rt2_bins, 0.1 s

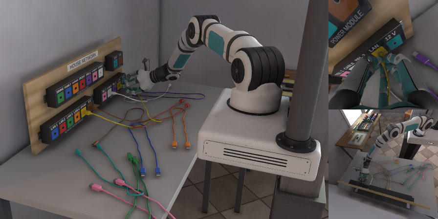R 697 -534 63, 90 0 -44, -44 0 -90, 9, tips 0 -13 148, 14 -4 146, 6 10 146, -7 10 146, -14 -4 146. Base. Camera -10 988 707, 29 -86 -41, -94 -33 3

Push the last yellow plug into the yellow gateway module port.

0 130 128 129 128 128 128 255 128 129 127 127 129 127 127 127 127 128 127 127 129 129 127 128 128 128
